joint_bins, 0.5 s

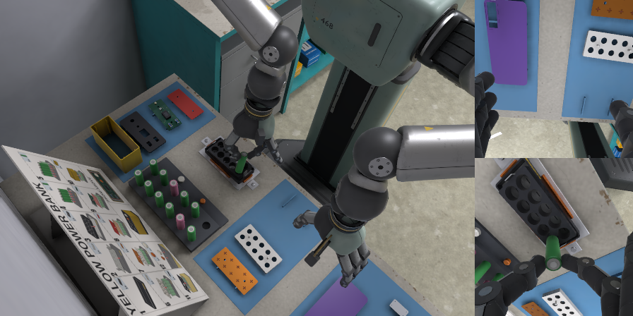R joints 116 11 -111 121 -66 4 51, 425 -7 91, 18 1 -98, -83 54 -14, 13, tips 0 -17 144, 23 84 143, 0 14 146, -23 84 143. L joints 133 45 -130 113 -72 23 -119, 490 279 156, 0 0 -100, -1 -100 0, 123, tips 0 71 145, 23 -69 147, 0 -69 147, -23 -69 147. Torso joints 705. Base. Camera 853 336 968, -40 -34 -85, -72 69 6

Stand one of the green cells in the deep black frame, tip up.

123 132 127 107 130 154 105 0 128 128 128 128 128 128 128 128 128 128 128 128 128 128 128 128 128 128 128 247 128 128 128 128 128 128 128 128 128 128 128 128 128 128 128 128
